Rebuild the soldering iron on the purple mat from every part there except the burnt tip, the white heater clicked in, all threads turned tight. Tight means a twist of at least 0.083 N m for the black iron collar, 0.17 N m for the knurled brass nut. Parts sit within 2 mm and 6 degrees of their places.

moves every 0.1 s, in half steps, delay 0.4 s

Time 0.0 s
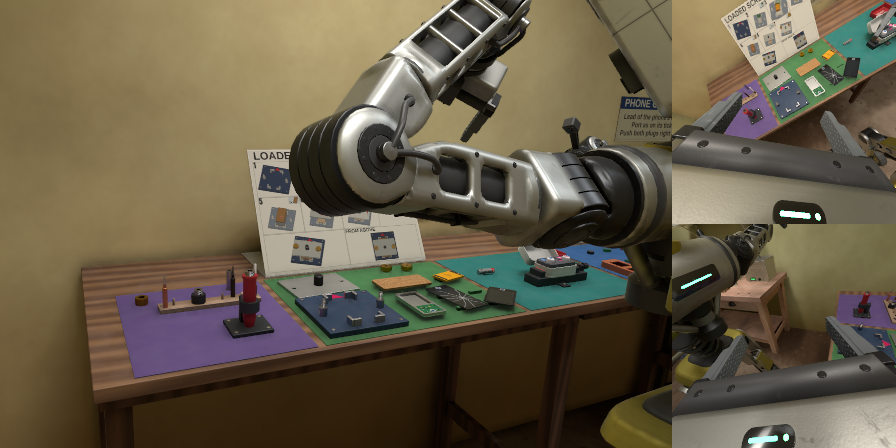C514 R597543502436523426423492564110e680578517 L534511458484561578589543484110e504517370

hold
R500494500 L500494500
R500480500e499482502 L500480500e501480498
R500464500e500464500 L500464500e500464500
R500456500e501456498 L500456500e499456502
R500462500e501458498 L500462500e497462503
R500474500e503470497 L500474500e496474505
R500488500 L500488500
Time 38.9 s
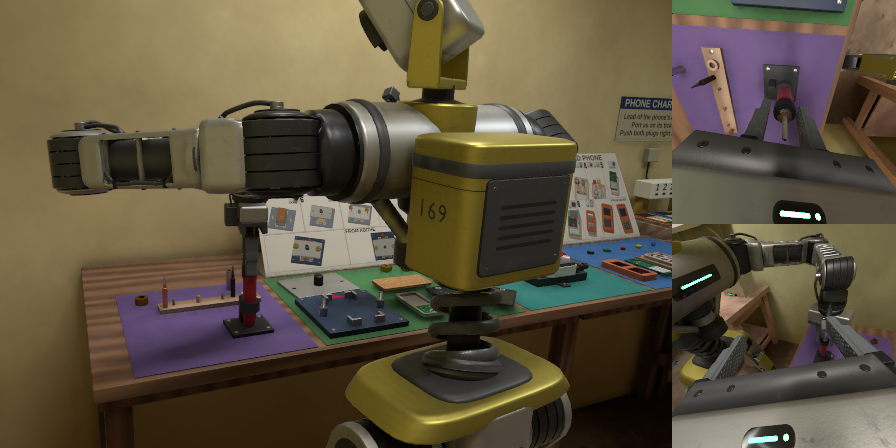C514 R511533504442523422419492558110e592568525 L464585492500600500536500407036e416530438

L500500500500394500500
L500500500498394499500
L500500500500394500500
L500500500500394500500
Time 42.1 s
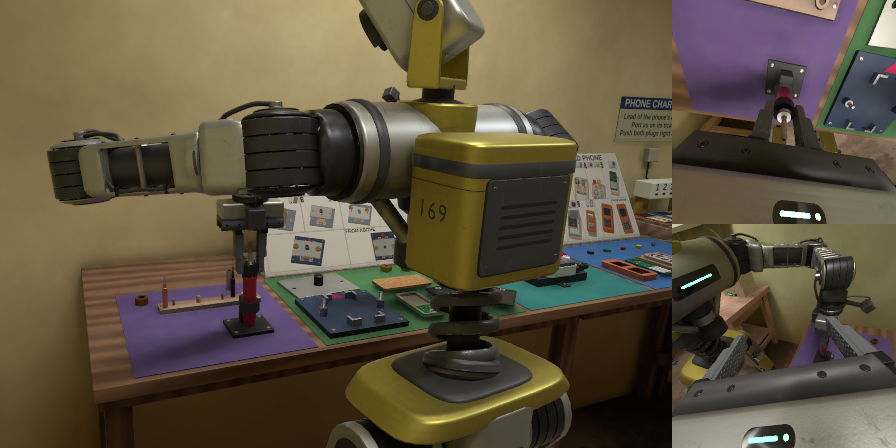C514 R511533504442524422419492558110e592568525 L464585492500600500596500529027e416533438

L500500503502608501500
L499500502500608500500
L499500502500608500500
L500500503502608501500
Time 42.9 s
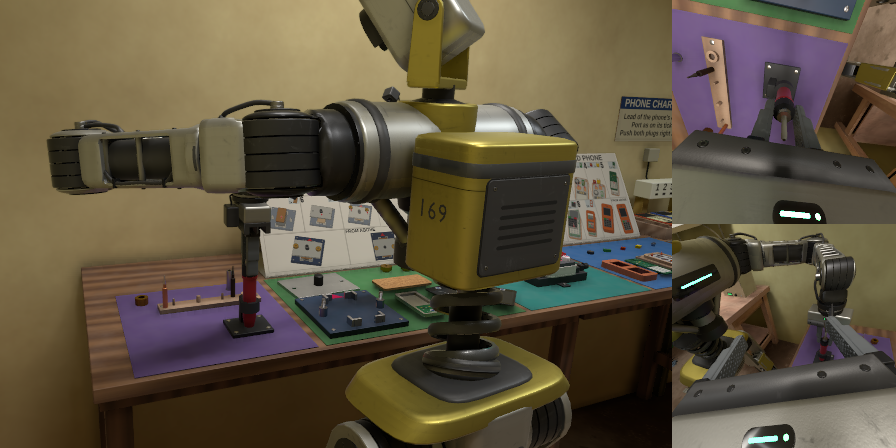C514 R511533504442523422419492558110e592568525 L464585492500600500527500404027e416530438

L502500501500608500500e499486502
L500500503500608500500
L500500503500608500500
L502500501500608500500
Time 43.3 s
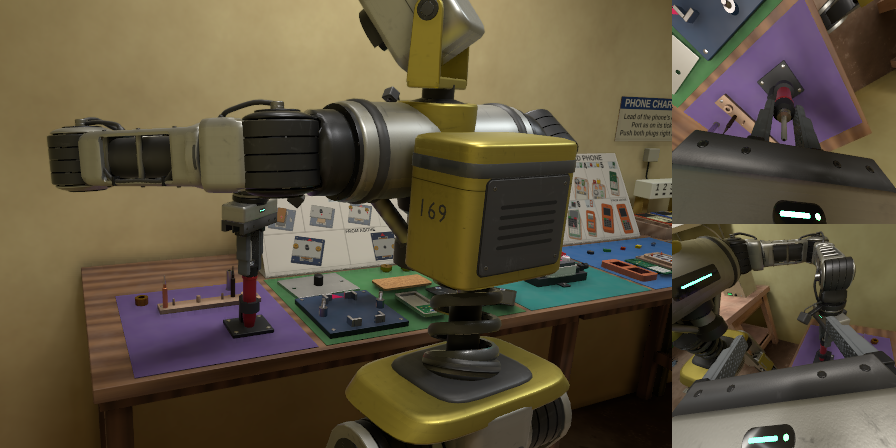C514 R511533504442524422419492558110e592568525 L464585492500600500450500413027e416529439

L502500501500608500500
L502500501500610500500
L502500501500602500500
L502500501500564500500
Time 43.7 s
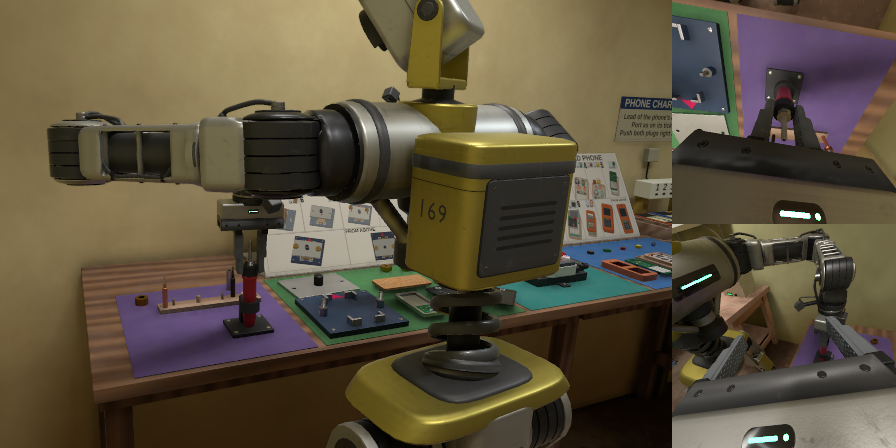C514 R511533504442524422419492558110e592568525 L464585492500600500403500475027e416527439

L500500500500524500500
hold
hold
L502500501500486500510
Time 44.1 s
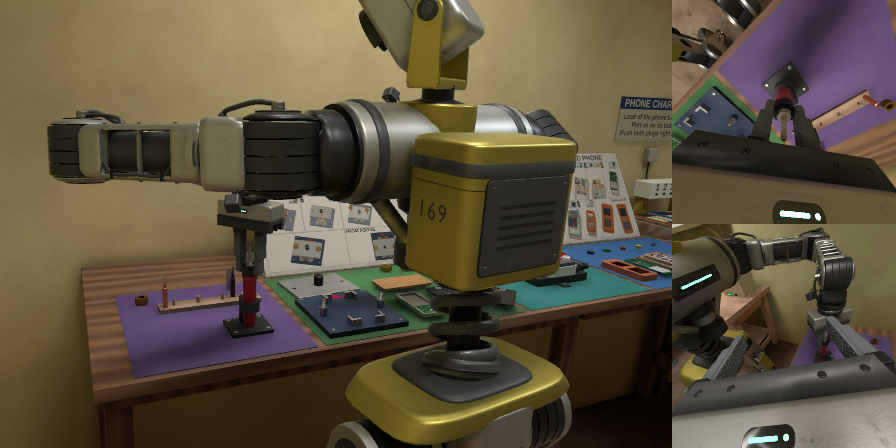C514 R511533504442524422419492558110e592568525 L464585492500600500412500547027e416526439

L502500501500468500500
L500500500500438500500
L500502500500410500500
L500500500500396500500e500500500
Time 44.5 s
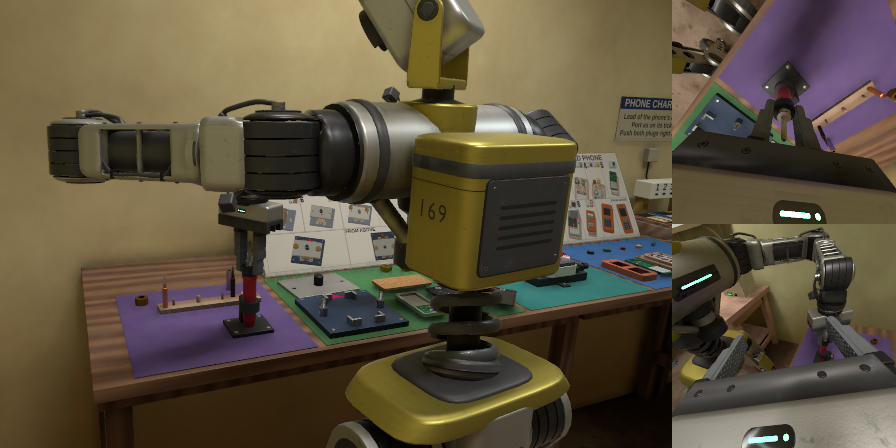C514 R511533504442524422419492558110e592568525 L464585492500600500414500550027e416526439

L499500502500392500500
L499500502500392500500
L500500500500394500500
L501500498500394500500
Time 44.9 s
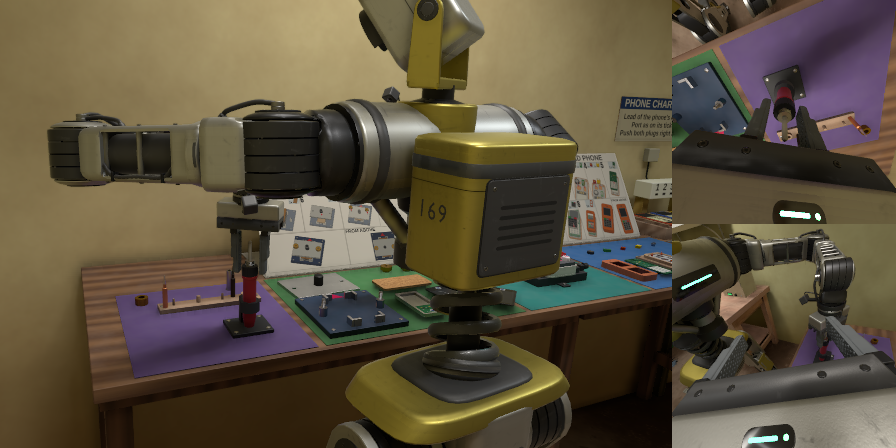C514 R511533504442524422419492558110e592568525 L464586492500600500400500501037e416527439

L501500498500392500500
L500500500500392500500
L500500500500394500500e498498499
L500500500500394500500
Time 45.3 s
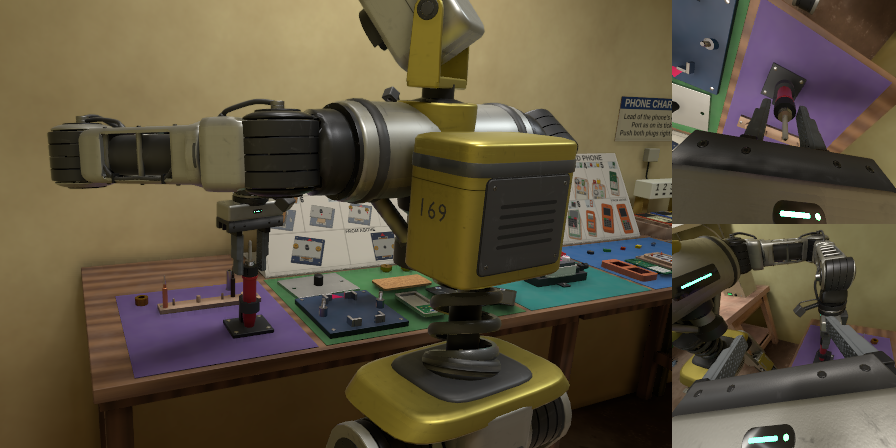C514 R511533504442523422419492558110e592568525 L464585492500600500429500430037e416528439

L500500500500392500500
L500500500500392500500
L498500499500394500500
L500500500502394501500
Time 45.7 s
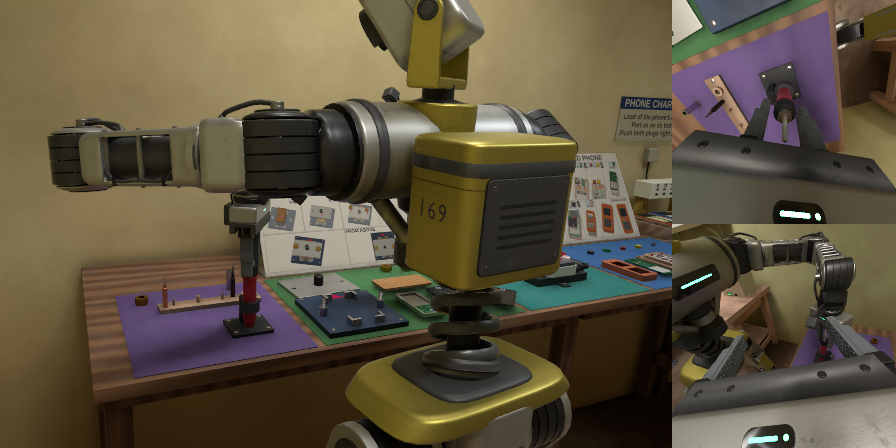C514 R511533504442524422419492558110e592568525 L464586492500600500499500400037e416529439

L500500500502392501500
L500500500500392500500
L500500500500394500500
L500500500500394500500
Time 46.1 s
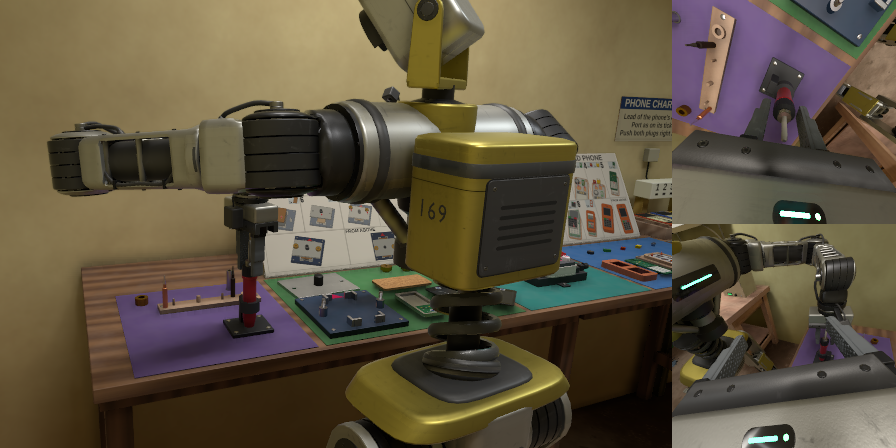C514 R511533504442523422419492558110e592568525 L464586492500600500570500429037e416530438

L500500500500394500500e500502500
L500500500500392500500
L500500500500392500500
L500500500500394500500
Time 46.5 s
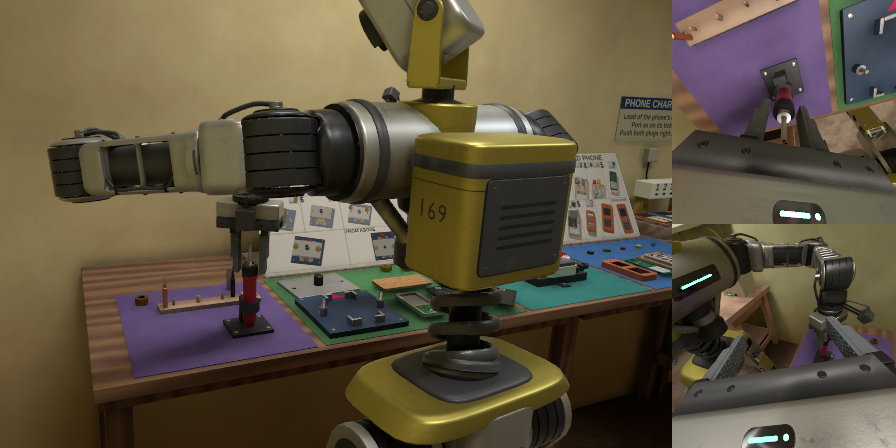C514 R511533504442524422419492558110e592568525 L464585492500600500600500500037e416532438

L500500500500394500500
L500500500500392500500
L500500500500392500500
L500500500500394500500
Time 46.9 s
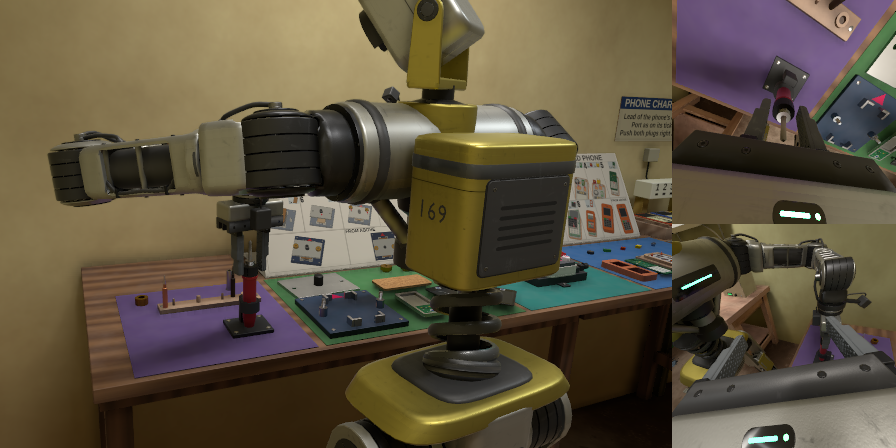C514 R511533504442523422419492558110e592568525 L464585492500600500571500571037e416534438

L500500500500398500500e500500500
L500500500500424500500
L500500500500456500463
L500500500500492500500
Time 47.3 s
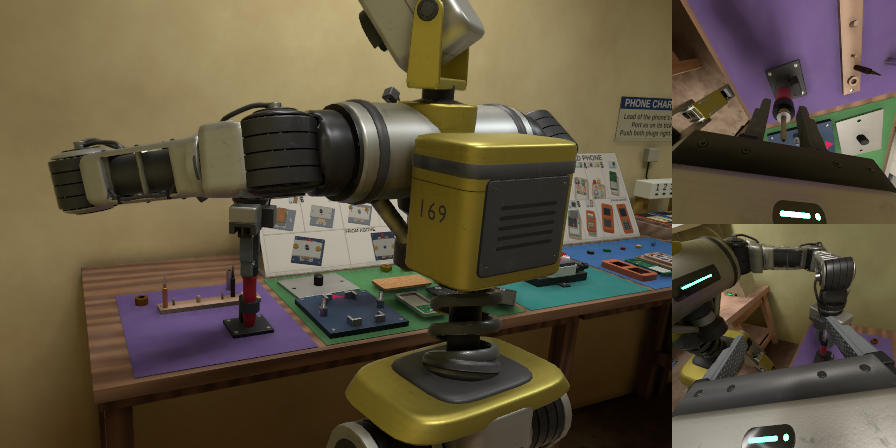C514 R511533504442523422419492558110e592568525 L464585492500600500499500600037e417536438

L500500500500522500500
L499500502500560500500
L499500502500590500500
L499500502500602500500
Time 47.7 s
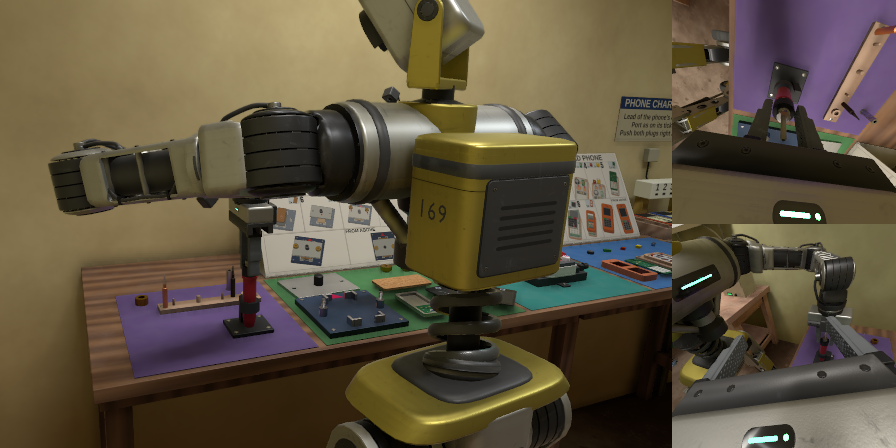C514 R511533504442524422419492558110e592568525 L464585492500600500454500589027e417536438

L499500502500604500500
L499500502500606500500
L499500502500606500500
L499500502500604500500
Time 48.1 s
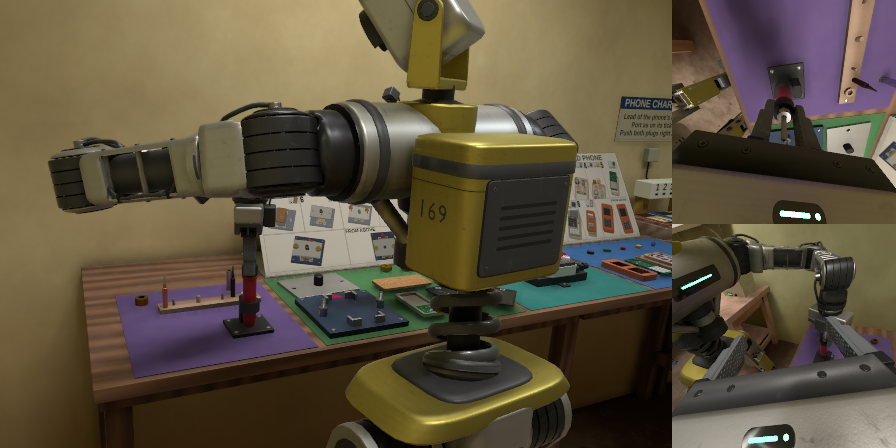C514 R511533504442524422419492558110e592568525 L464585492500600500501500600027e417536438

L499500502500604500500
L499500502500606500500
L500500500500610500500e499486502
L501500498500610500500
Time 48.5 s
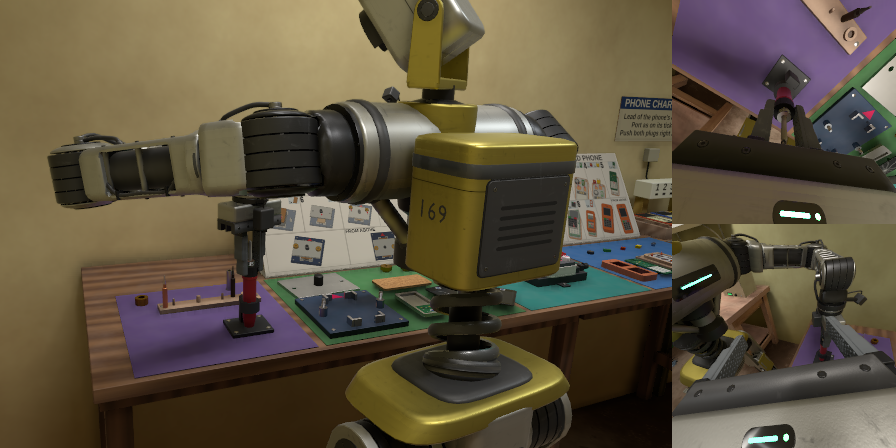C514 R511533504442524422419492558110e592568525 L464586492500600500571500571027e416534438

L501500498500608500500
L500502500500610500500
L500502500500610500500
L498502499500608500500
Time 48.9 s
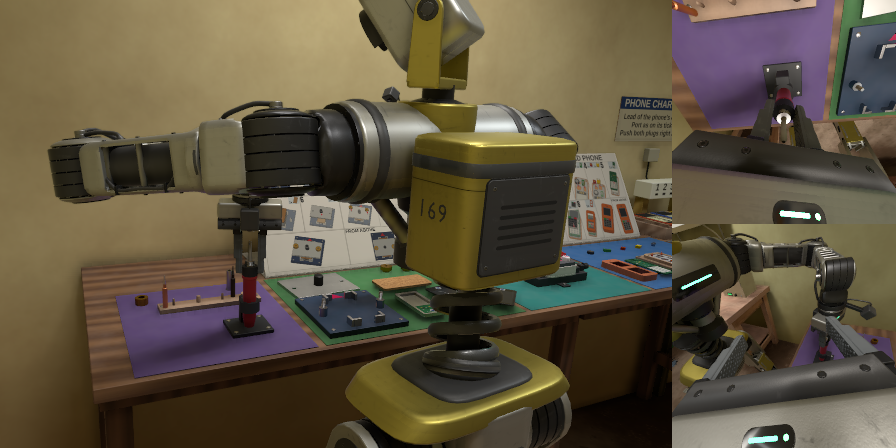C514 R511533504442523422419492558110e592568525 L464586493500600500600500502028e416533438

L498500499500610500500
L500500500500608500500
L499500502500602500500
L499500502500568500500e500490503
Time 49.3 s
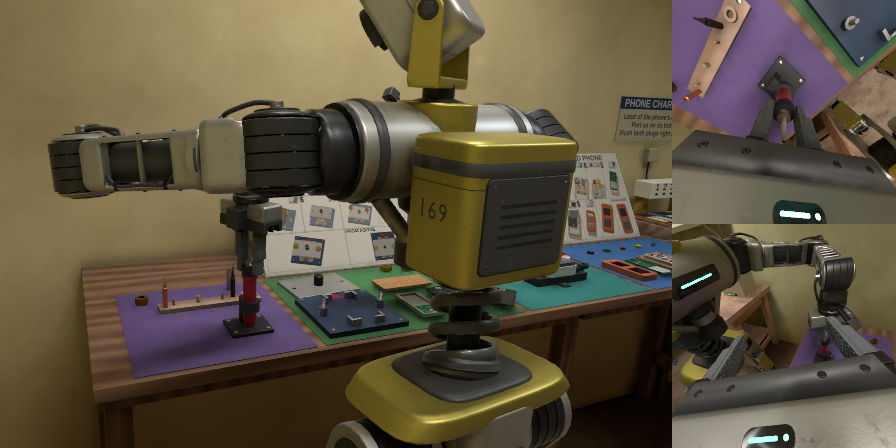C514 R511533504442523422419492558110e592568525 L464586492500600500573500432028e416531438

L499500502
hold
hold
L502500501500506500517
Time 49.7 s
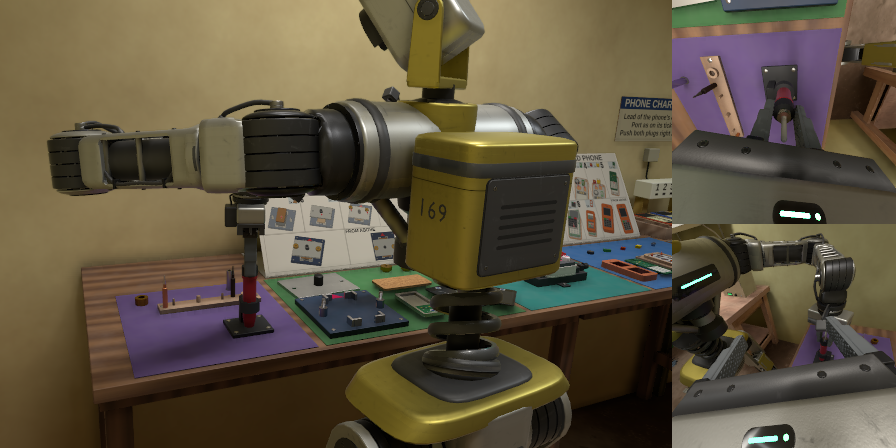C514 R511533504442524422419492558110e592568525 L464586492500600500510500400027e416530438

hold
hold
hold
hold
hold
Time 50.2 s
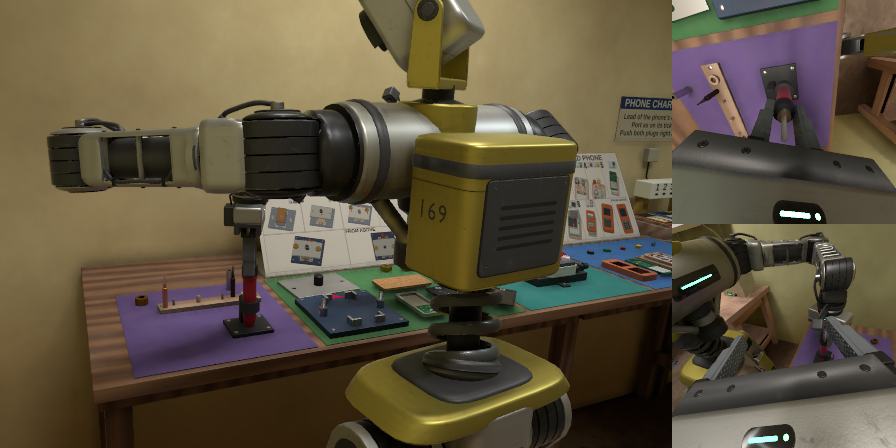C514 R511533504442524422419492558110e592568525 L464586492500600500506500400032e416529439

L500480500504492495500
L502458501506482490500
L500440503510476485500
L495432506510474482480
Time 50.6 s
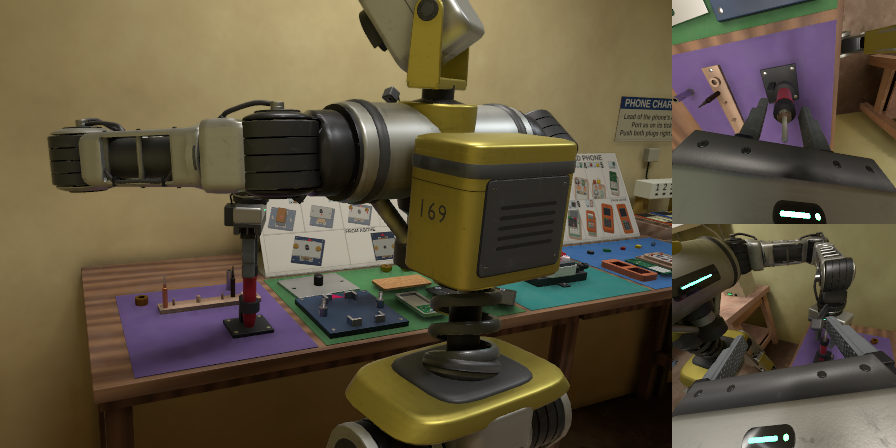C514 R511533504442523422419492558110e592568525 L464586492500600500504500400044e416529439

L472442511511472481500
L450464515511470481500
L438492518511470481500
L435514521510472482500
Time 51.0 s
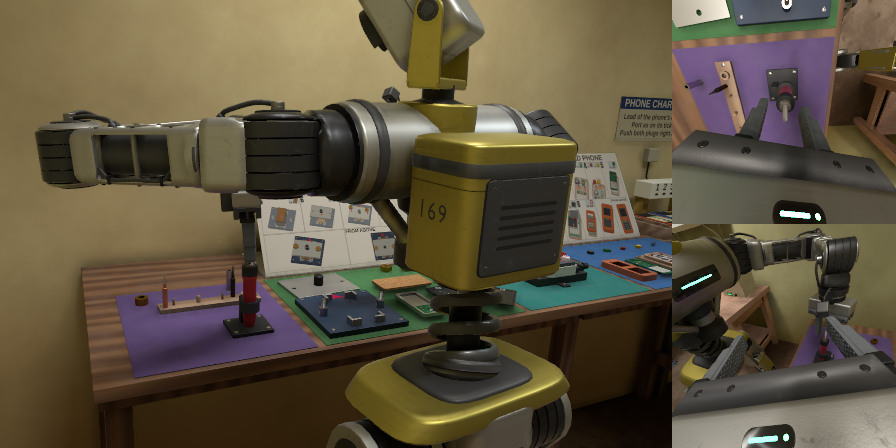C514 R511533504442523422419492558110e592568525 L464576493508600506517505402044e414527435

L435528521510472482500
L435534521511472481500
L436538519513470482500
L439538519513470482500
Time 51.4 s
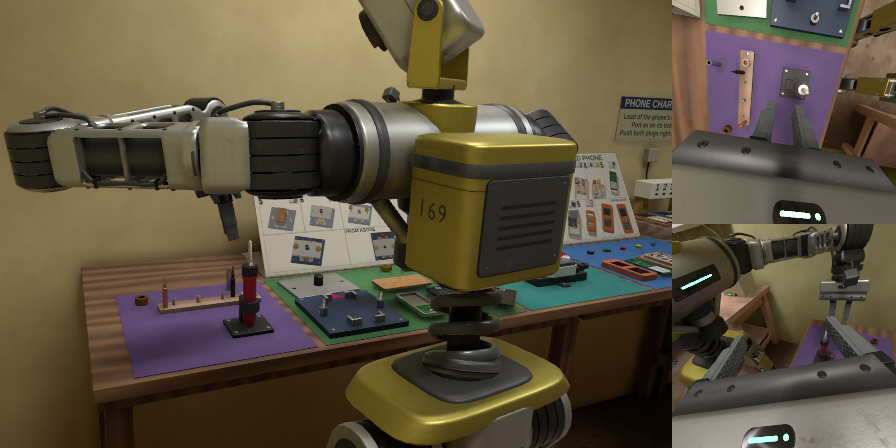C514 R511533504442523422419492558110e592568525 L453570496519597517539508408024e411526424

L442540519510472482500
L442542519510472482500
L442544519513470482500
L442544519513470482500
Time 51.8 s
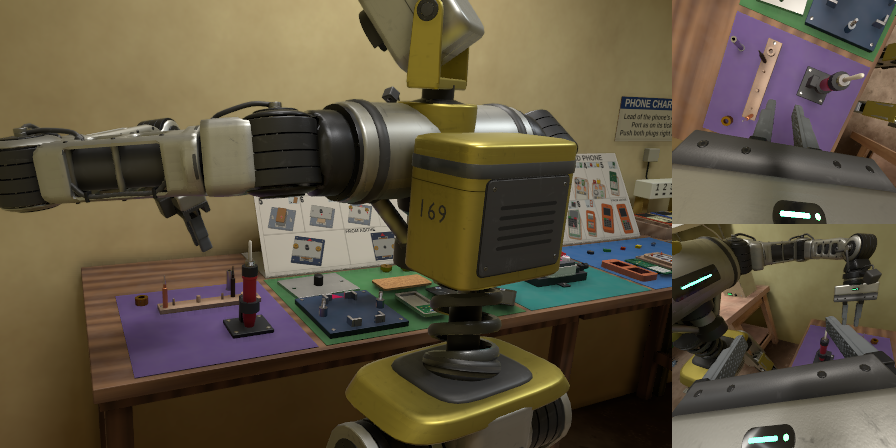C514 R511533504442524422419492558110e592568525 L440578500527591530559509420024e410530414

L449544517512472484500
L456546515510474485500
L472540508508480488500
L488530505505488491500
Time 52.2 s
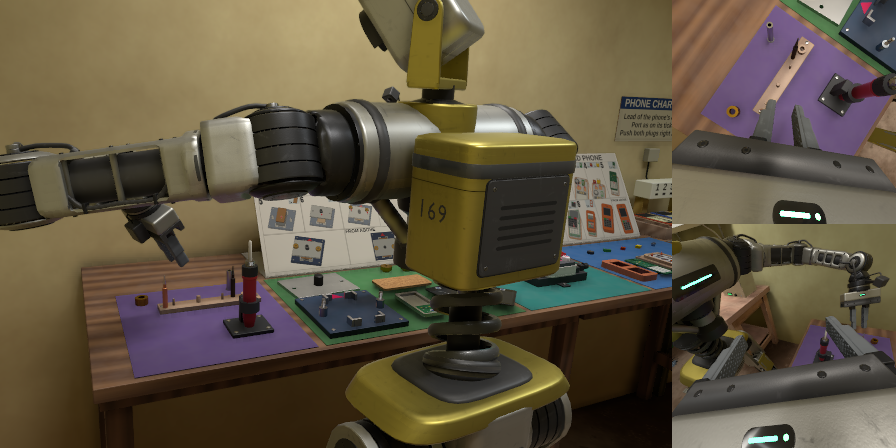C514 R511533504442524422419492558110e592568525 L427587504531584544576505435024e411534409

L497516503504494495500
hold
hold
hold
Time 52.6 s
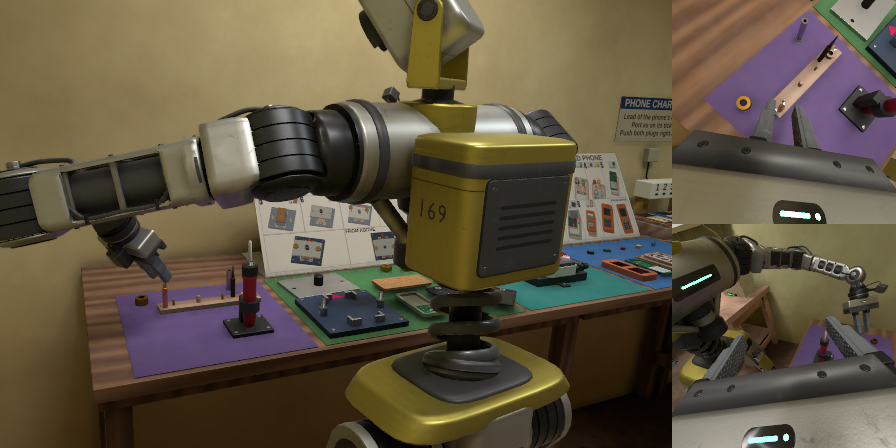C514 R511533504442524422419492558110e592568525 L419596507532578554586501449024e412539407

hold
L505514504e499500510
L508528509
L510538513
L508540512
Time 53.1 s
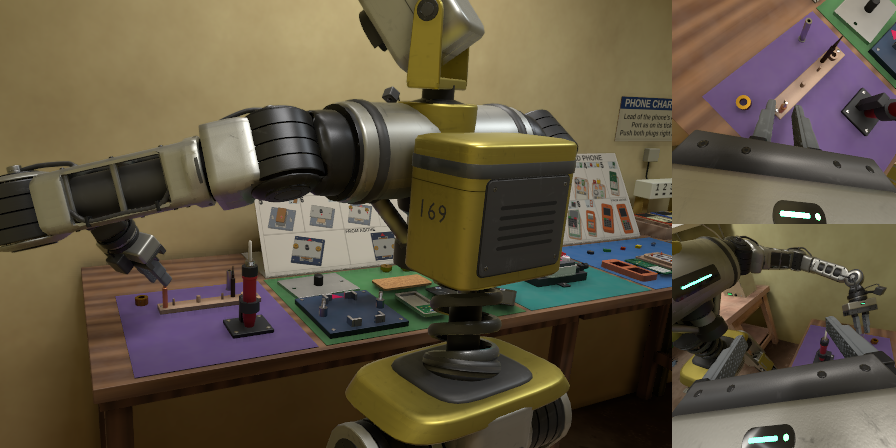C514 R511533504442524422419492558110e592568525 L419597507532577556587500450024e412540406

L507534511
L503524508
L503512503
L500504500
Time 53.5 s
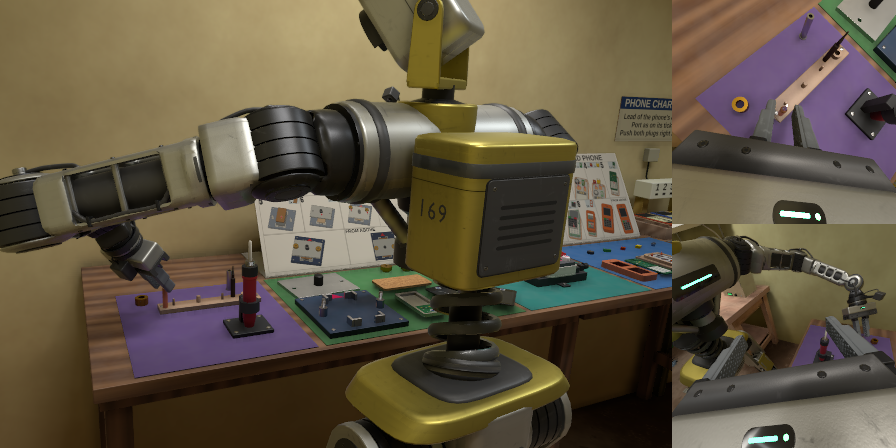C514 R511533504442523422419492558110e592568525 L420602509532577556587500450024e413542409

hold
L499500502498500499476
hold
L500498500500500500500
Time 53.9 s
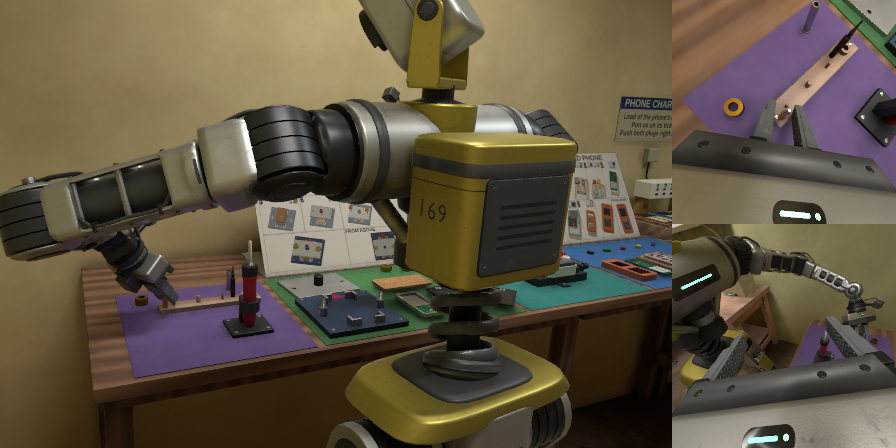C514 R511533504442523422419492558110e592568525 L421607510532577556587500450024e413544411

hold
hold
hold
L500480500500496500500
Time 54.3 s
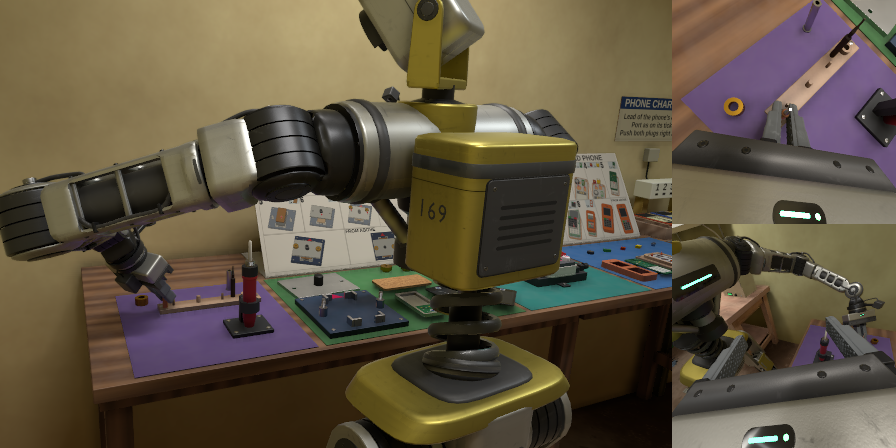C514 R511533504442523422419492558110e592568525 L421607511532577555587499450009e413544412

L500456500500494500500
L508430497500490500500
L522418493500488500500
L541416485500486500500
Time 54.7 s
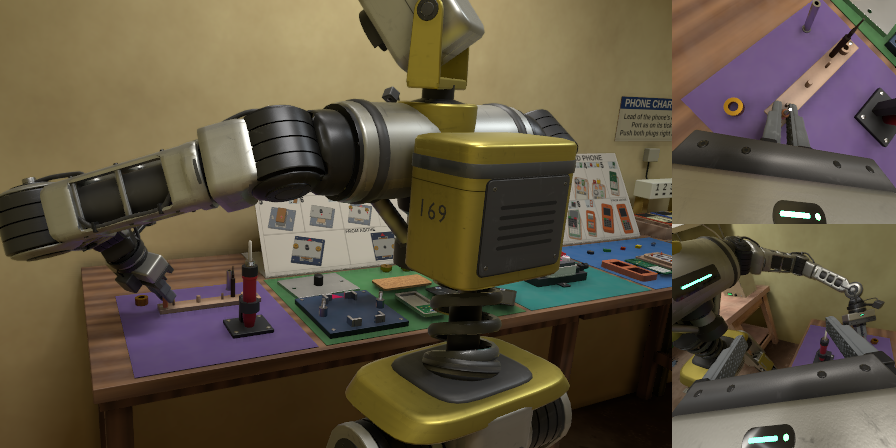C514 R511533504442523422419492558110e592568525 L421607510532577555587500450009e413544411

L558422479500486500500
L566428475500486500500
L568430476500486500500
L571432476500486497500
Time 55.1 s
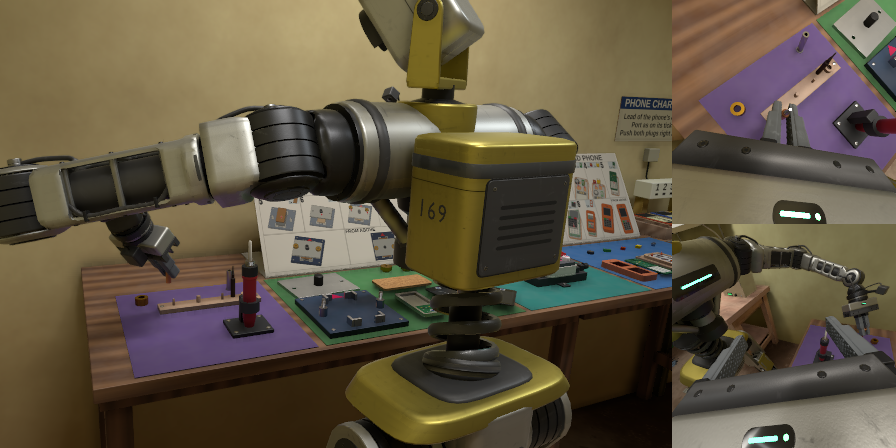C514 R511533504442523422419492558110e592568525 L424592509527577558591500458009e412538407

L573436473500486497500
L577444471500486500500
L580454471500486500500e498488517
L576470473498486499500e495488522
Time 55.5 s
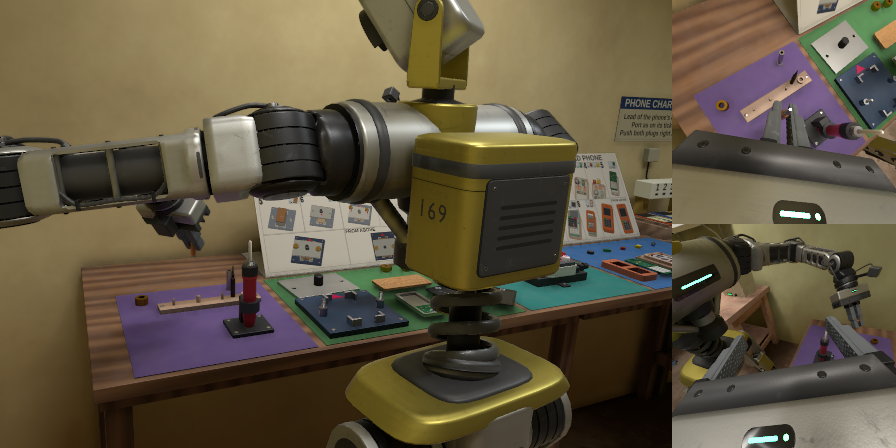C514 R511533504442523422419492558110e592568525 L438576504520577561594501467009e411532401

L565486477498488499500e497500529
L548498484e498508524
L533502489500496500500e499504520
L516502493
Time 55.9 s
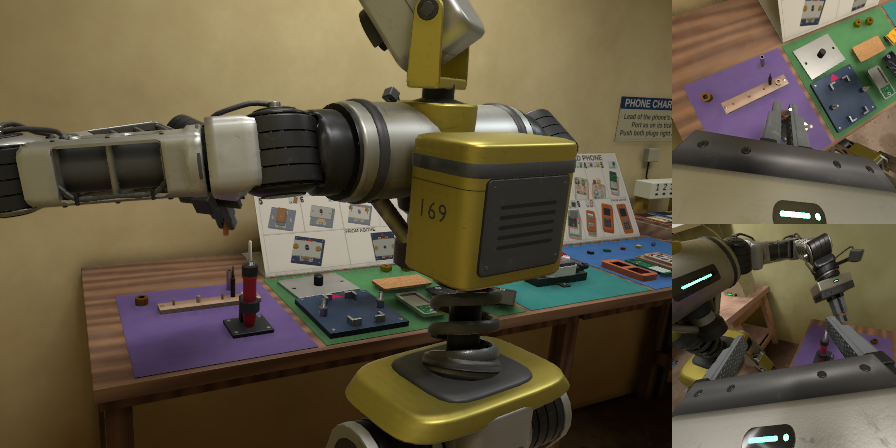C514 R511533504442523422419492558110e592568525 L455565498514577563597501477009e411529401

hold
hold
hold
hold
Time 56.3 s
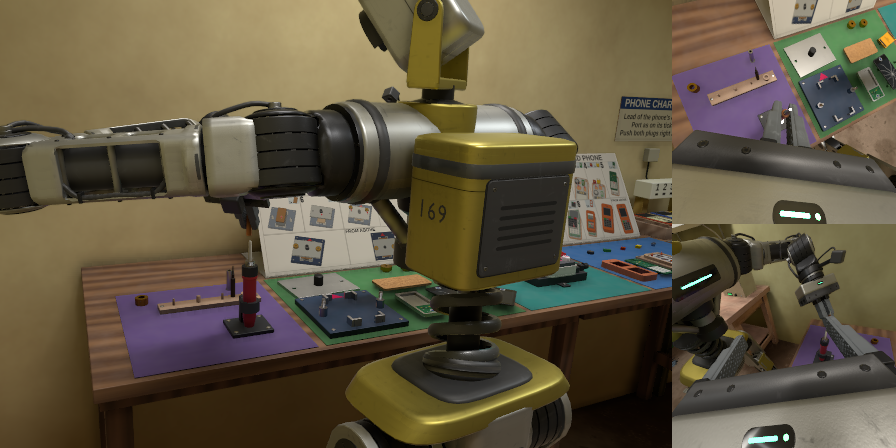C514 R511533504442523422419492558110e592568525 L464564495511577563598501482009e410529407

L500508500500500497500
L500518500
L500522500
L500526500
L500534500
L500540500
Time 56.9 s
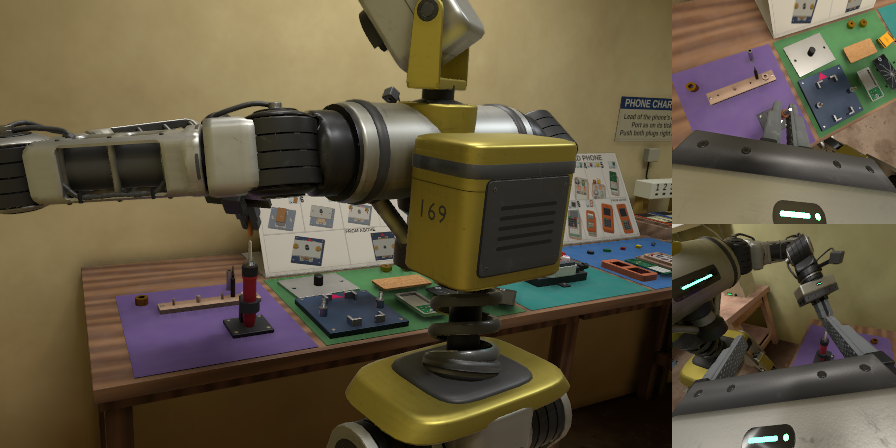C514 R511533504442523422419492558110e592568525 L464565495511577563598500482009e410529407

L500536500
L500524500
L500512500
hold
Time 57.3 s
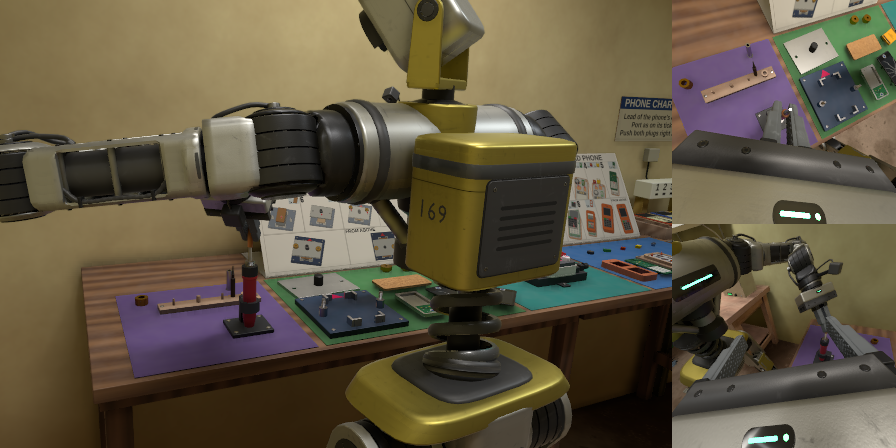C514 R511533504442524422419492558110e592568525 L464571495512577563598499482009e411532406

hold
L500502500499500502519
hold
hold
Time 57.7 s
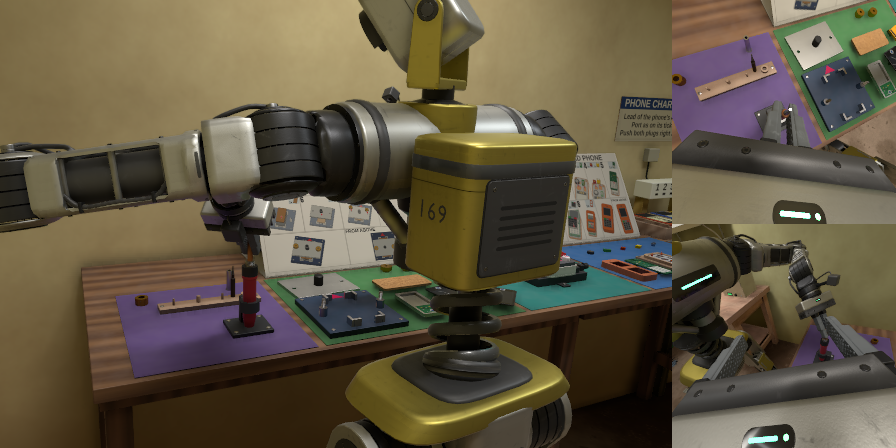C514 R511533504442524422419492558110e592568525 L464576495512577563598499482009e411534405

hold
L500500500
hold
hold
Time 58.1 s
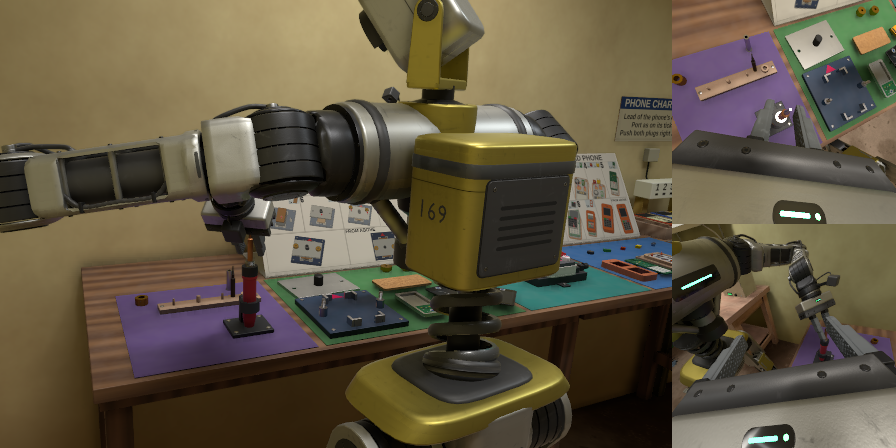C514 R511533504442523422419492558110e592568525 L464576495511577563598500482028e411534406

L500478500501504498500
L502452501501510498500
L499426507500516500500
L494416519500520500500
L481440547501522498500
L467480575501524498500e501496545
L461520588501524498500e501506551
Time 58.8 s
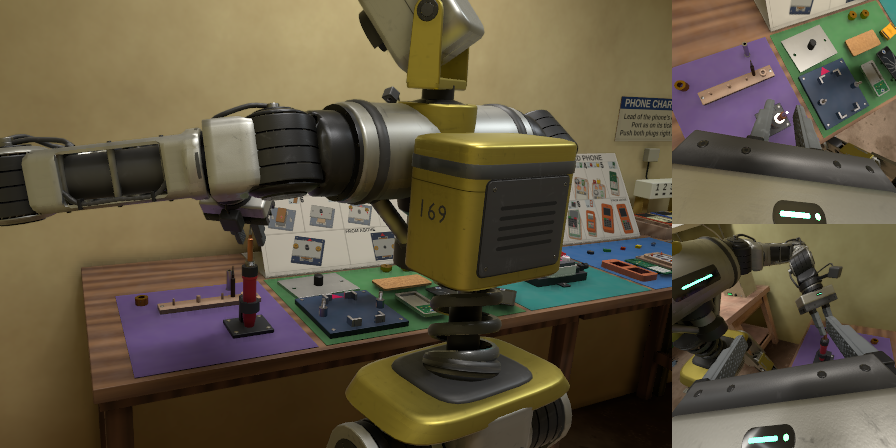C514 R511533504442524422419492558110e592568525 L465570495515577563597500477028e411532405

L464546585503522500500e505522552
L465564578503522500500e510532553
L466572574502522501500
L468576570502522501500
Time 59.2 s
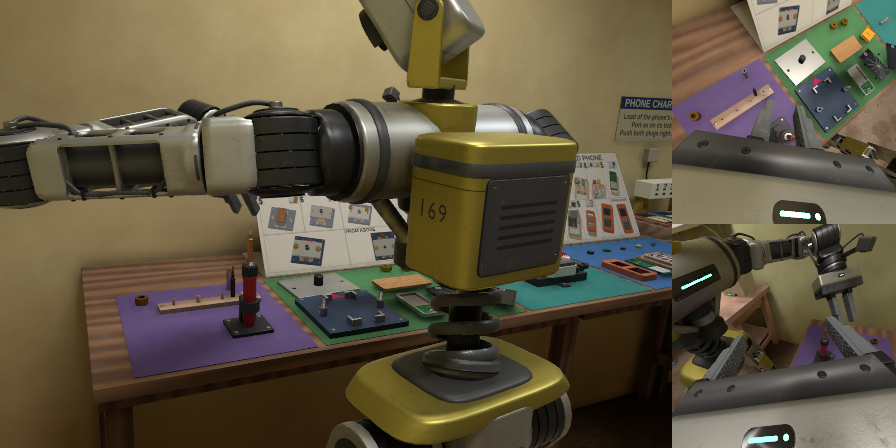C514 R511533504442523422419492558110e592568525 L460560507526576559592499462028e410528410

L470578569503522500500
L468578568503522500500
L470578566502522501500
L476574556500520500500
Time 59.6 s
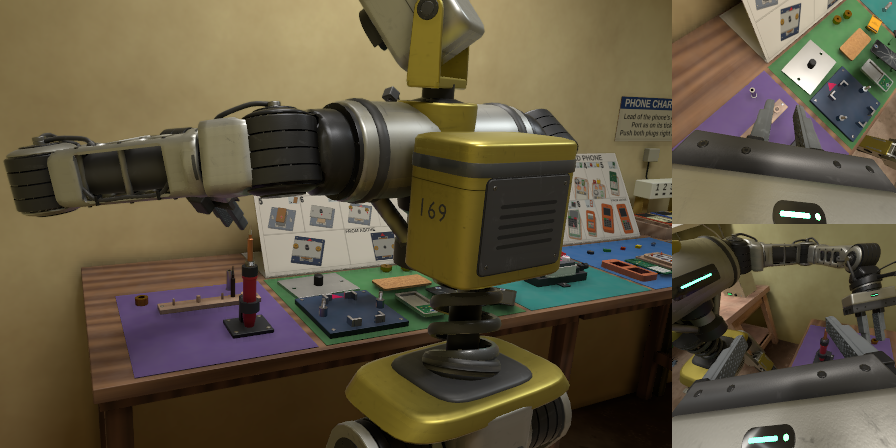C514 R511533504442524422419492558110e592568525 L452573523535576555585499447028e412533422

L482568540500518500500
L489554522502512501500
L495538509502508501500
L499518502
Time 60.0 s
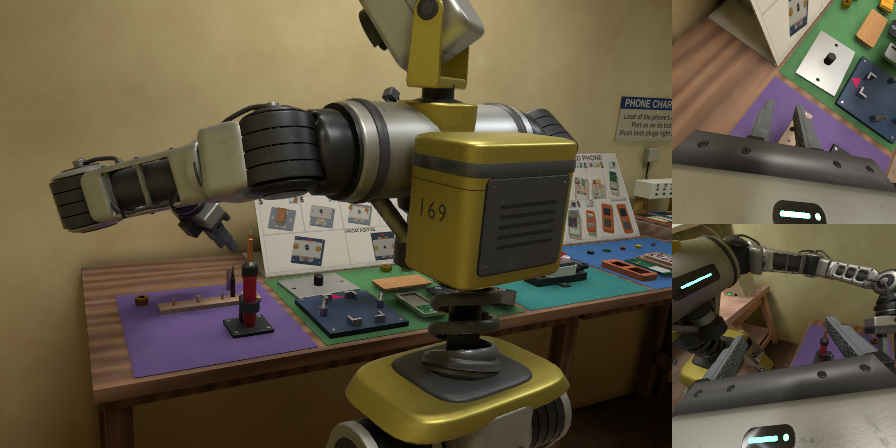C514 R511533504442524422419492558110e592568525 L446589538545575550575500434028e418542436

L500506500
hold
hold
hold
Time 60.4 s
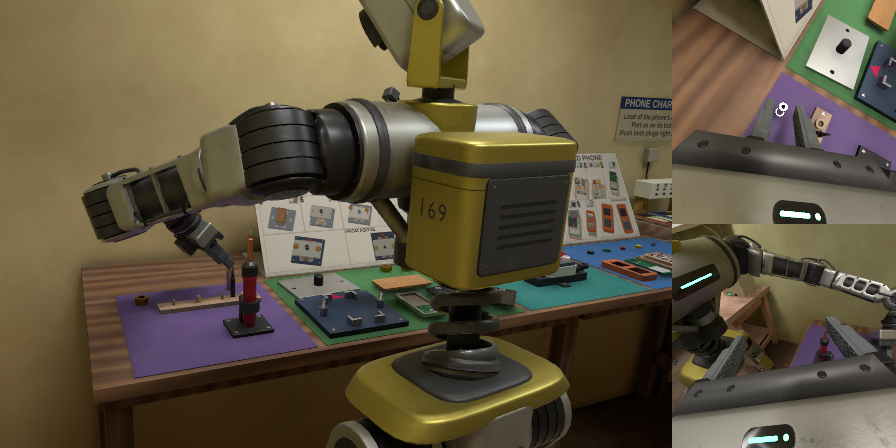C514 R511533504442524422419492558110e592568525 L444599542549574546569500427028e424547445

hold
L505514504
L509530508
L512540510
L511538512
L511532509
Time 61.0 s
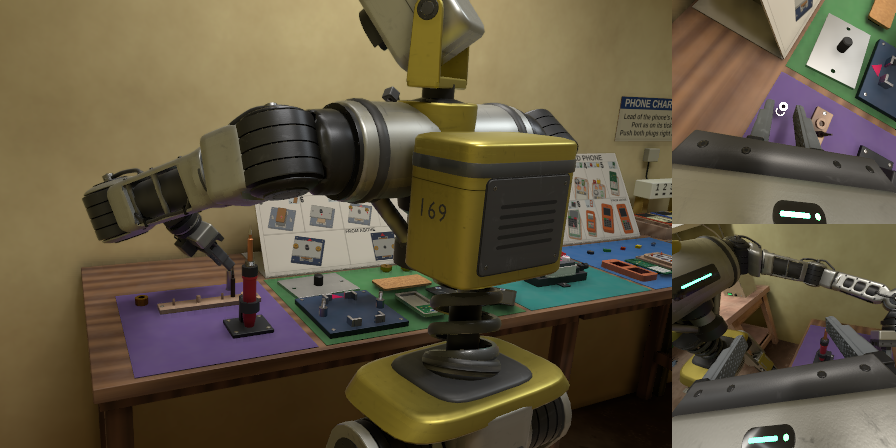C514 R511533504442523422419492558110e592568525 L444599542549574546569500427028e425548445

L508522507
L503510503
L500504500
hold
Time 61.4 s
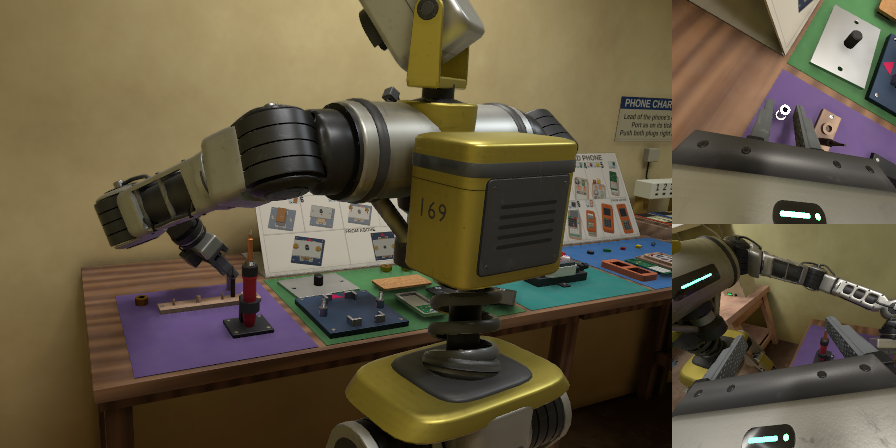C514 R511533504442524422419492558110e592568525 L446606544549574546569500427028e428551448

L500500500500500500472
hold
hold
hold
